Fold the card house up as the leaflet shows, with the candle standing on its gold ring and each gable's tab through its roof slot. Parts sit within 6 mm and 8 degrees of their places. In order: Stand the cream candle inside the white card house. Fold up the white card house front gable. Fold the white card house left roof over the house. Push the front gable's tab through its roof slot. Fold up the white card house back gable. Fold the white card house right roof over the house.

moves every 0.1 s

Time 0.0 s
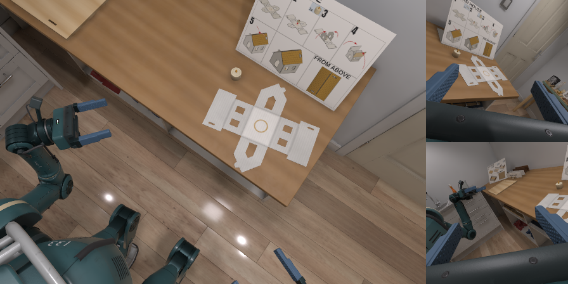C573 R521676231446508584582526551110e516729149 L429686320595507529530461413110e366753287

hold
B502497499
B509491495
B517482490
B523475487
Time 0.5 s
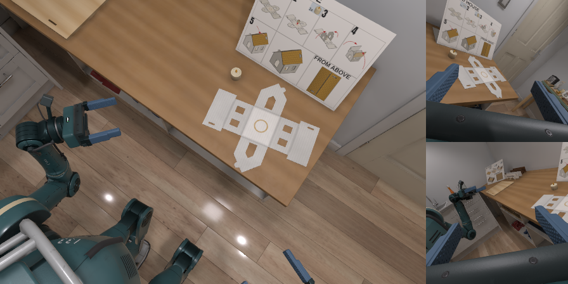C573 R528676231448508585583526549110e520729149 L438686321596507527528461412110e372753288

B526471485
B526471485
B524474486
B518481490
B511489494
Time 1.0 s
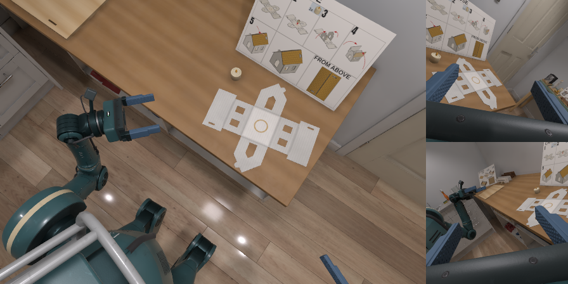C573 R547676229452508587585526545110e536729147 L462686324597508523524461411110e395753294

hold
hold
hold
hold
hold
hold
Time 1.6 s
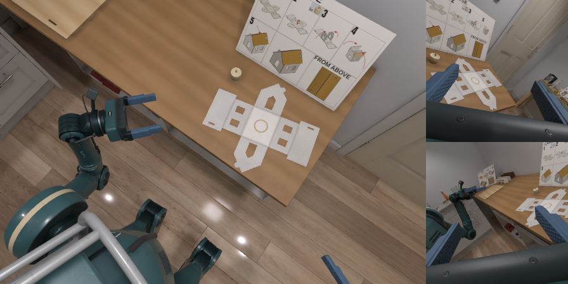C573 R547676229452508587585526545110e537729147 L462686324597507523524461411110e397753294

Re501503504
Re503509513
Re505513520
Re505514523
Re506513525
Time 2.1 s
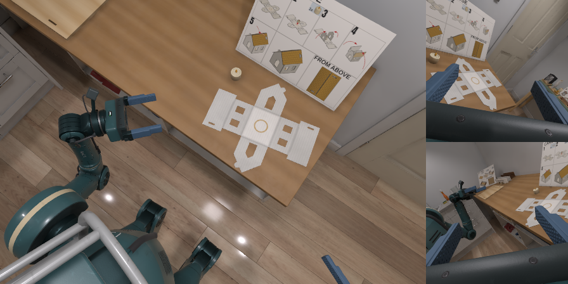C573 R547676229452508587586526545110e539734154 L462686324597508523524461411110e397753294

Re506512526
R500500501e506511527
R499502504499501499460e504508522 L503501503500500501460
R498505511498502499460e501504511 L509505509500499503460
R496510522496504498460 L518510518501499506460
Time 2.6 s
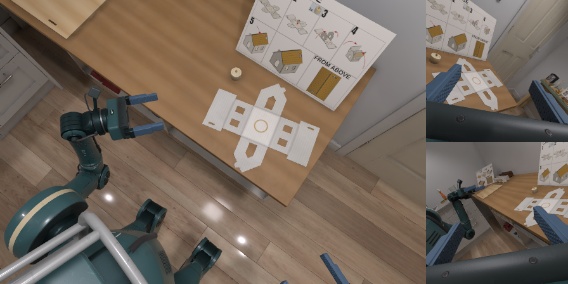C573 R547677231453509588586526543101e541739165 L464686325597509523525461411099e397753295

R494516534493507497460 L528516528501498510467
R492520543491510497461 L534519535501497513500
R491522546491510497500 L536520537501497514500e514484521
R491523546491510496500 L536521538501497513500e517484520
R491523546491511496500 L537522538501497513500e519482519
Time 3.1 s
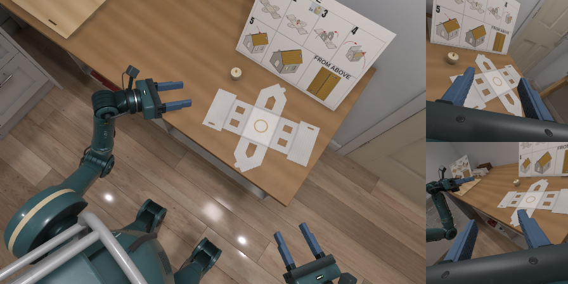C573 R543688253469526591593526525056e542736164 L481696343592530527536470412066e403745305

R491522546491511496500 L536521538502497514500e520480519
R491522547490510497500 L536520537502497514500
R491522545491510497500e528470514 L534520536501497513500
R492520540492509497500e525473522 L531520534501497512500
R492518537492509497500e520485535 L529520531501497511500
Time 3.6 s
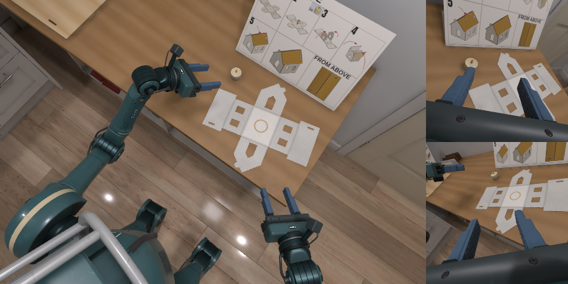C573 R539700277488543590598522503053e555722169 L500708362580550532546482413066e414734315

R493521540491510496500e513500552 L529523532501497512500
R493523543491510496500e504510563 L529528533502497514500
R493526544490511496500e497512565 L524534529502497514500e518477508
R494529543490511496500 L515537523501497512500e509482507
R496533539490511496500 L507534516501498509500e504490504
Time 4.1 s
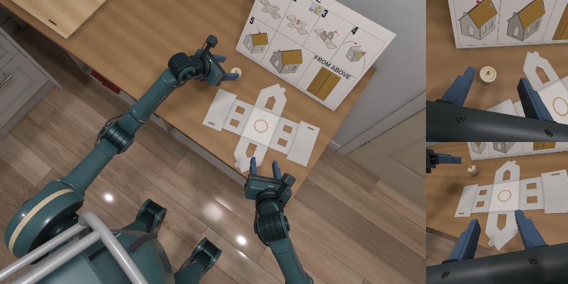C573 R535713299508558581597513481053e557725200 L513724378564567537553496415066e424722319

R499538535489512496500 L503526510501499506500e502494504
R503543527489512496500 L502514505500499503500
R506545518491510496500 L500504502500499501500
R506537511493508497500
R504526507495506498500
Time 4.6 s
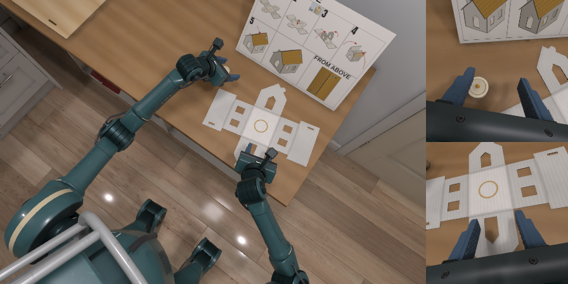C573 R537734312527569567592502461053e550730215 L514731380560571538554500416066e424720320

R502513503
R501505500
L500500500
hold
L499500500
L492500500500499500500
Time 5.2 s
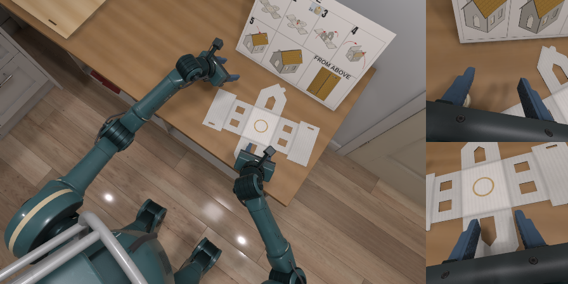C573 R538738313529570565591500459053e549731215 L514731380560571538554500416066e424720320

L482501501500498500500
L468501502500496500500
L458501502500494500500
R500500500 L462501502500495500500
L474501501500496500500
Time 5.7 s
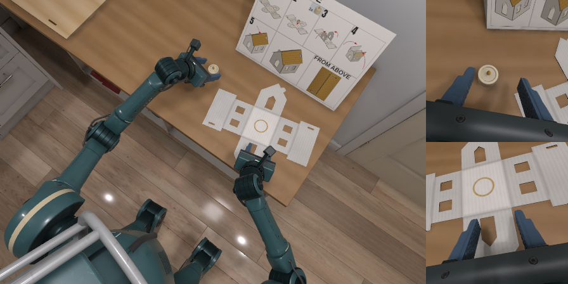C573 R538737313529570565591500459053e549731215 L496731381556570543561500421066e411727320

L487500501
hold
L499500500
hold
R500501500 L501501500
R502505500 L504508504
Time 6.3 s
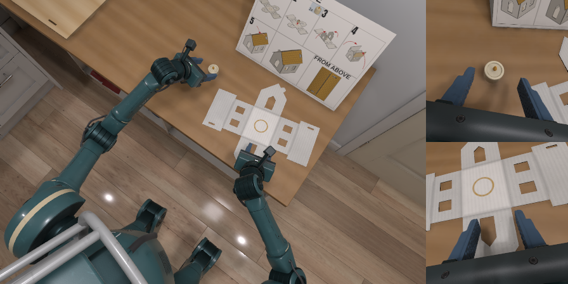C573 R538738313529570565591500459053e549731215 L494732382556570544562500421066e408728320

R504510501499501500500 L507515508
R505514501 L510522511
R504516500500501500500 L513525513500499500465
R504515500 L513522511
R502511500500501500500 L510515508
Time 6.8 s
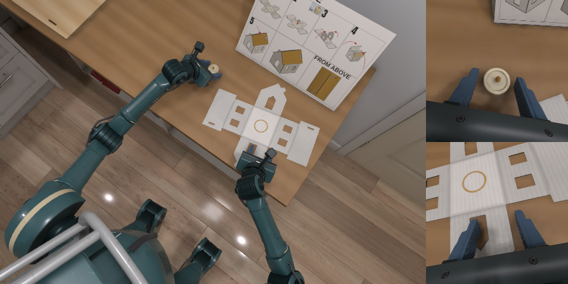C573 R540745313530571564591500458053e548733213 L500743387555571544562500422050e413728319

R500506500 L505509505
hold
L500501500
R499504499500500501477
hold
L500501500500500500490
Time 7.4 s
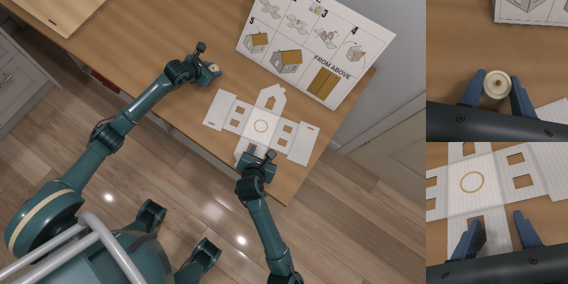C573 R541745313532570564590499457044e548734212 L501744388555570544562500422036e414727319

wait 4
R498504501499499501495
hold
hold
R498503501
R498501501 L500496501
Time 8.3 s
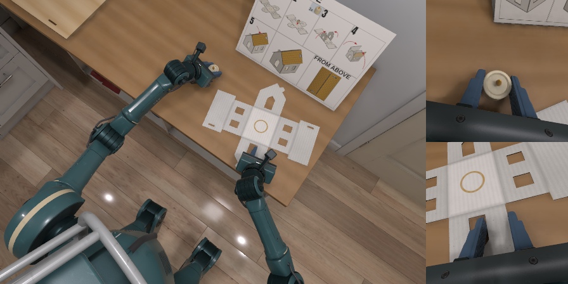C573 R541745313531570564590499457033e548734212 L501744388556570544562500422036e414728319

R498497501 L500490501
L501480500
L501473500e506490504
R500499500 L500476500e506492503
L500483499
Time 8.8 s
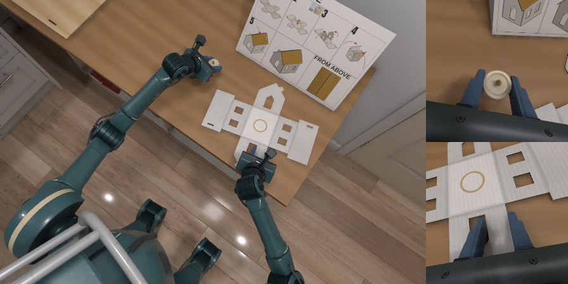C573 R540744313530571564590500457033e548733213 L501735388555571544562500422036e416724321

L500492500
L500497500
hold
hold
R495500497500501500500
R488500494500502500500
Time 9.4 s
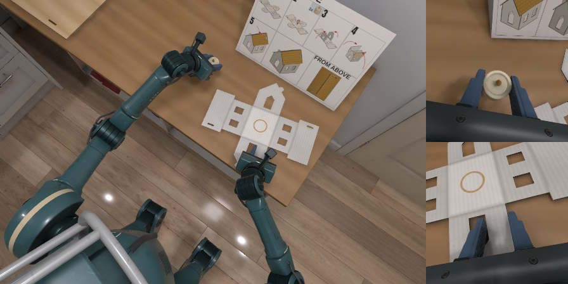C573 R539744312531571564590500457033e548733213 L501733388555570544562500422036e416723321

R478500489500503500500
R470500485500504501500e495503504
R466500483500504501500e500497507
R467501484499504500500e502494510
R474502487499503500500e501493511
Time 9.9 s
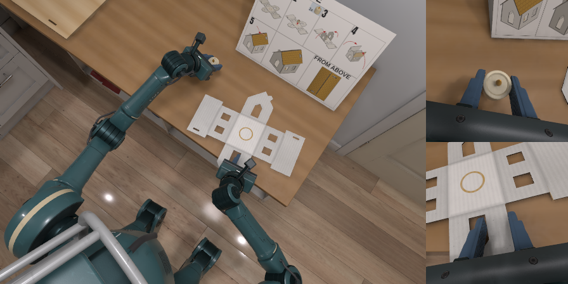C573 R524745305535571562587500451033e546734216 L501733388555571544562500422036e416723321

R484501492500502500520e502493508 L501499499
R492501496e504493504 L502500495500501500500
Re505493502 L504500489500502500500
R500501500 L508500478500504500500
R501500500 L512500469500506500500
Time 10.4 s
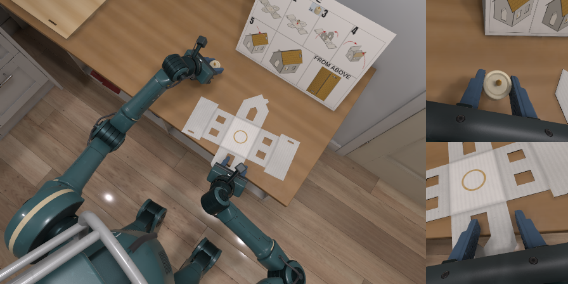C573 R520745303536570561586500449053e548731218 L503733383557570543560500420036e416725320

R500493499e505490504 L514499463500506500500
R500485499499499500540e510481507 L515500460499507501500
R500485500499495500540e514477503 L515500459499507500500
R500490500500491500540e515479495 L514500460500507500500
R500495498500487500533e516484485 L514500460500507500500
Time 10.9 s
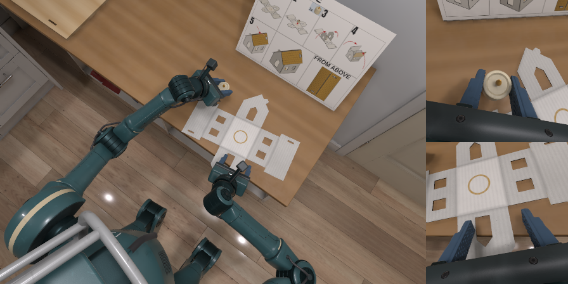C573 R520739303532571563589500455076e554722219 L510732362562570535550500413036e417730316

R500498498500483500500 L515500460500507500500
R500499498501481500500 L515500459500507500500
R501499498501481500500 L514500460500507501500
R500499497500481500500 L515500460500507501500
R500499497500481500500 L514500461499507500500
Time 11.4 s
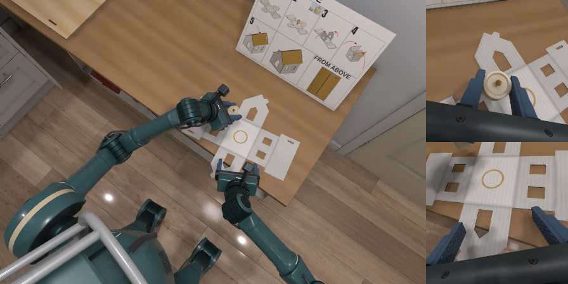C573 R520739302509571570599500487100e560716206 L518732340565571527538501408036e420734312

R501500497500481500500 L513500462499507500500e510507489
R501500497501481500500e505493481 L512503465500506500500
R501499497501481501500 L509508475500504500500
R500500496500481500500 L505512487500503500500
R500499496500481500500 L502514495
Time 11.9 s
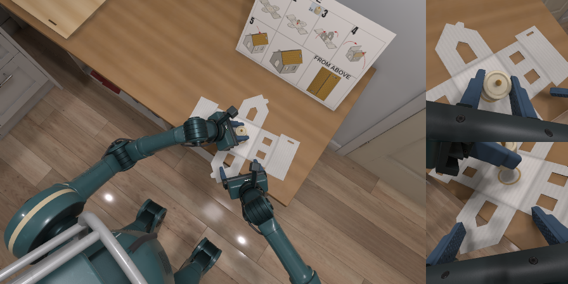C573 R520738300484571569597500523100e563712197 L523735325568571521529500404036e424737307

R500500496500481500500 L501513498
R501500496500481500500 L500507500
R501500495500481500500
R501500496501485500500
R501500497501490500500
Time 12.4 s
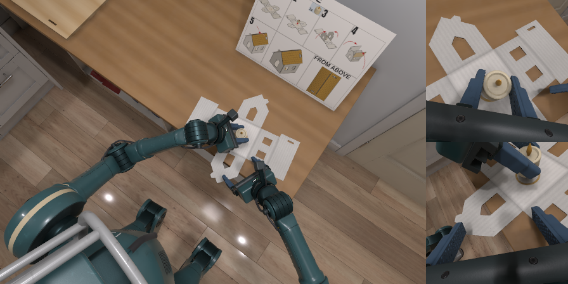C573 R521738298462571560585500553100e565709195 L523738324568571520529500404036e422738307

hold
hold
hold
L501505501
L502509503
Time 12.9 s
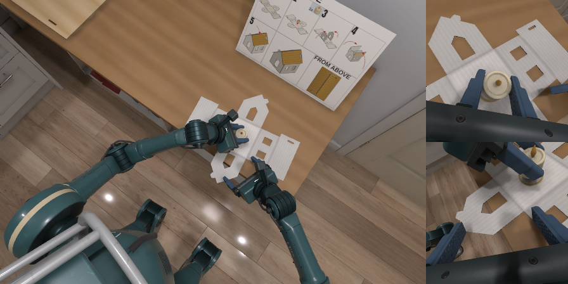C573 R521738297460570559583500556100e564709195 L524739325567571520529500404036e422739306

L502511503
L501511503
L500510502
L500507501500499500528
hold
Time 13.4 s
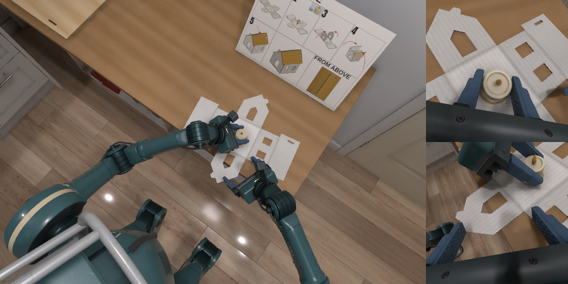C573 R521738297460570559583500556100e565709195 L524744326567571521530500404045e421740306

L500502500500500500500
hold
hold
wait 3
L500498500
L501491500498501499500
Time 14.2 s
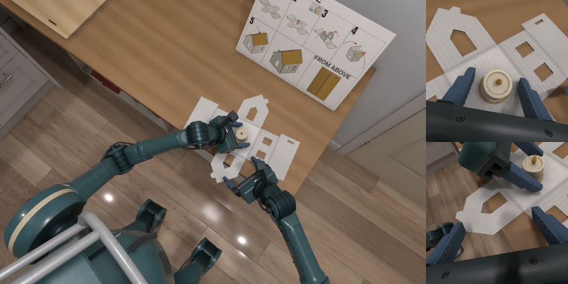C573 R521738297460570559583500556100e564709195 L524744326567571521529500404064e421740305

R499500501500499500500 L501481499495502499500
R495500505 L501471499491503498500
R491500509500498500500 L501465503489504497506
R489500511500498500500 L502473514488504497500
R489499510500498500500 L502484526488504498500e509484510
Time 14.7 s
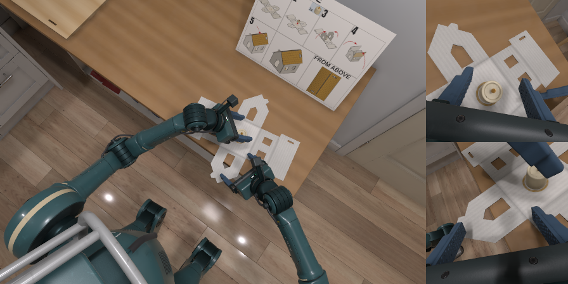C573 R518738301459570558581500558100e564710199 L525730328571570506524484404070e425734310

R493499506 L502493539487505497500e508482511
R498500502 L500497547486505497500e508478513
L496500550486505497500e509473515
L494503547487505497500
L494511535490503497500
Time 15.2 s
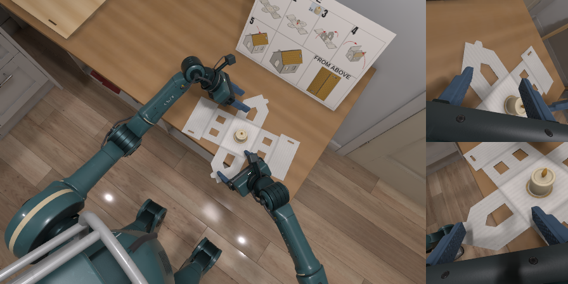C573 R516738302458571557581500559100e563711201 L524729352574565481513459410070e430720317

L496519522494501498500
L498524511497500500500
L499521504
R500500500 L500513500
L500505500501500500500
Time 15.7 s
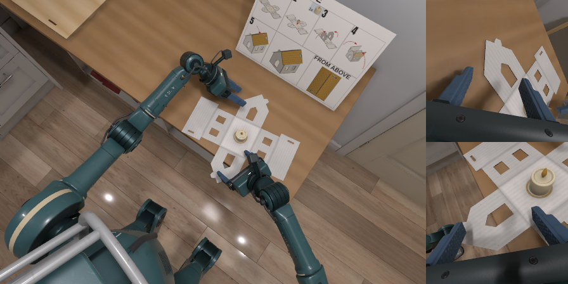C573 R516738302458570557581500559100e563711201 L523739357574562475511452413070e431718318

hold
hold
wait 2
R498503503
R495507506
R492511509
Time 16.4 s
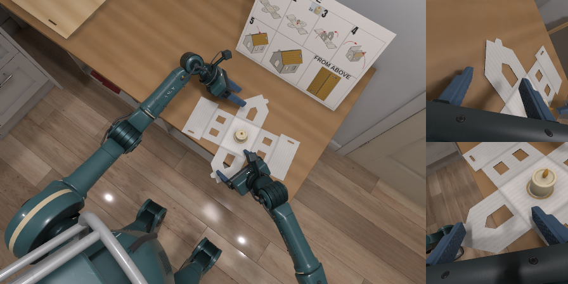C573 R515740303458571557581500559100e563712203 L523739358574562476511453412070e431718318

R492513510
R495512508
R497509503501500499500
R499505500504500497500 L500500499
R500501499507500495500
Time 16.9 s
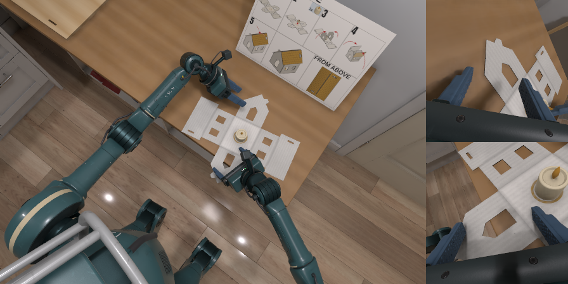C573 R513745307459570559580497559100e561715205 L523739357574562476511453412070e431718318

R500500499509500493500
R499500499509500493500
R499500499509500493500
R500500500508500494500
R500500500505500496500
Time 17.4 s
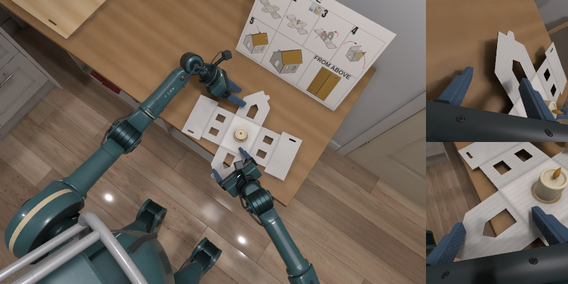C573 R512745306467564569579478558100e562716201 L523739357574562476511453412070e431718318

hold
hold
L506500493
L512500486
L515500483500501500500
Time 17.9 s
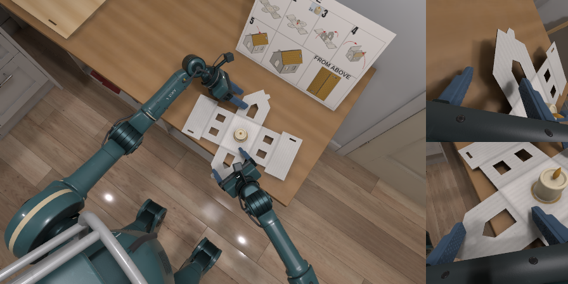C573 R512744306468564570578476557100e561716200 L525739354574563476511453412070e432719317

R500501501499500501500 L514498483500502500500
R501502501495500504500 L508496488500503500500
R501502501490500506500 L504496493500503500500
R501503501487500508500 L501495497500503500500
R501503501487500509500e500493512 L500495497500504500496
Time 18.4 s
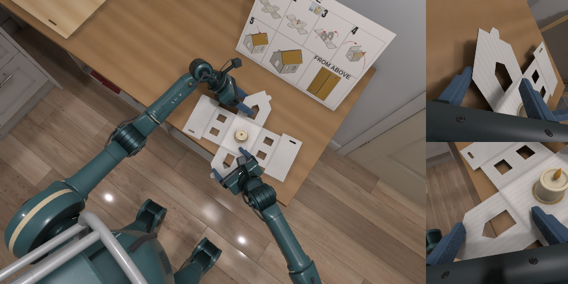C573 R512745306462568563580490559100e562715204 L529737349573563473507453412070e434719316

R502503501487500509500 L498494497502507500500
R501503501488500507500 L498493496505509500492
R501504500492500504500 L498492495509511500500
R500505500 L497492494511513499492
L497492493511513499500
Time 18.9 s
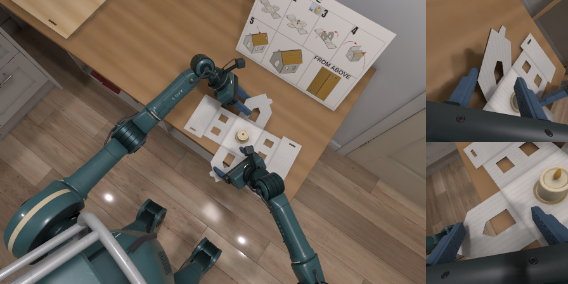C573 R513744307455572553580506559100e561713208 L528733346568566468490464407052e435714317

L497494493511513499492
L497495493512513498500e502501499
L497496493512513497493e500503499
L497497492511513496500
L497499492511513496495
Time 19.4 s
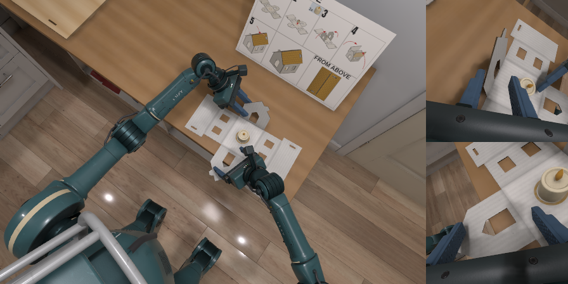C573 R513744307456573553580506559100e561713208 L526731343563570467467486407037e435715317

L497500492511512496500
L497500492509510496500
L497500495505506498500
hold
hold
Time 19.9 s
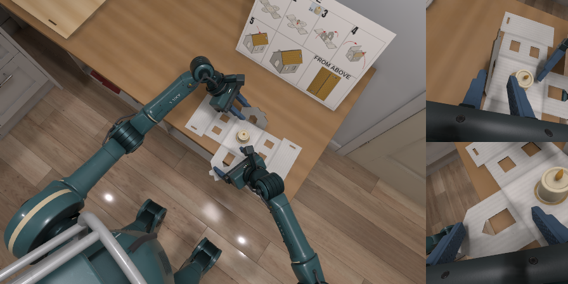C573 R513744307456573553580506559100e561713208 L525730339562571467453500412032e433717317

hold
hold
hold
L500501501
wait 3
L506501499500505500468
L511501498500510500500
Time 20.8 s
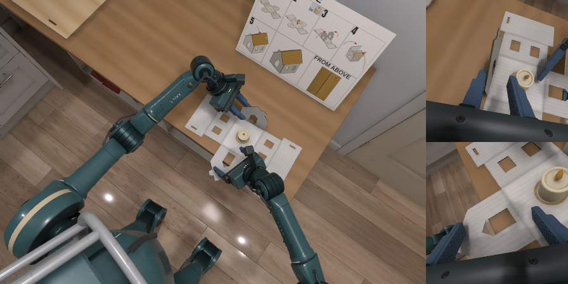C573 R513744307456573553580506559100e561713208 L525731340561571465451500413031e434715317

L510500497
L504500499500502500500
hold
R499503499
R501496498
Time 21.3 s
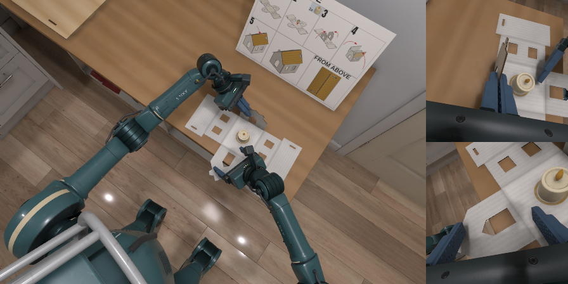C573 R513744307456573553580506559100e561713208 L528730339559571461445500417001e437711317

R504487497498500502489
R512481497499503504500 L499500500500497500500
R519481497499507506500 L497500499500494500500
R527486499498511508500 L494500498500490500500
R532492500498513511500 L492500498500486500500
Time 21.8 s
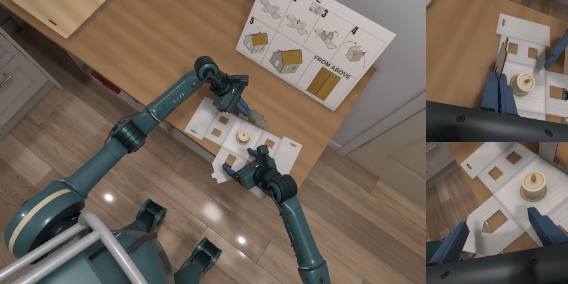C573 R521736305455570555585515551089e563710204 L526730338562571466452500412001e434716317

R535495501498514512500 L492501498500484500500
R536495500498514512500 L492500498500485499500e485523495
R535494500498514512500 L494500498500489499500
R536494500498515512500 L496500498500492500500
R536495501498515512500
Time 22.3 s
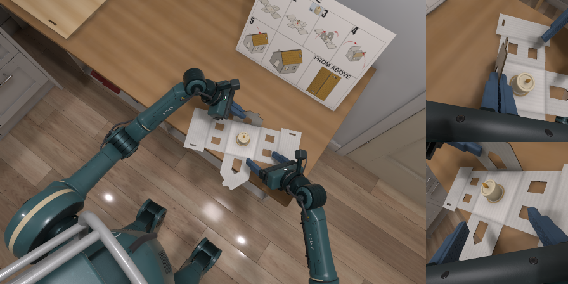C573 R540733305456562565589536527089e564710195 L523730337569571482475500403001e427726315

R536495501498514512500
R535494500498514512500
R535495500497514512500
R535496501497515512500 L498499501500500497500
R534497502498515511500 L496499501499500494500
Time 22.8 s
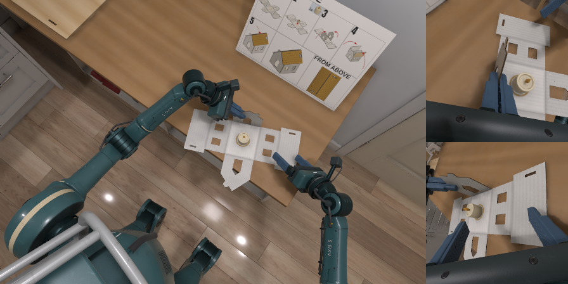C573 R559730305461555574582557501089e565709192 L522730337570570483475500403001e426727315

R529502503498514511500 L495499502498500493500
R521509506498513511500 L496499501498500494500
R508513509499511509500 L498500501499500496500
R497513510499508506500
R488509508499504503500
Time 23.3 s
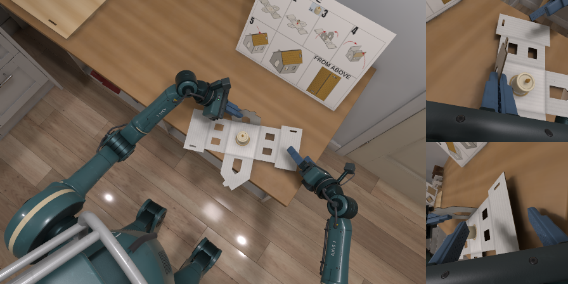C573 R567734308469550581569570483089e564711192 L521730338575563481476500403001e423730314

R484503506500501501500
R484497504
R487491503
R488482502 L502501499501500503500
R486476502500498500490 L504502499502500506500
